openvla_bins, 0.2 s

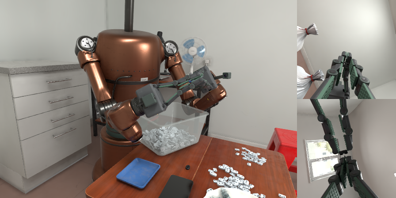R 141 -59 555, 87 -42 -25, -41 -91 11, 2. L 165 -66 599, -40 6 -91, -42 -90 12, 17. Camera 1022, 2 -97 -25

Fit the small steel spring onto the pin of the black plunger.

127 128 130 127 128 128 2 128 128 128 128 128 128 18
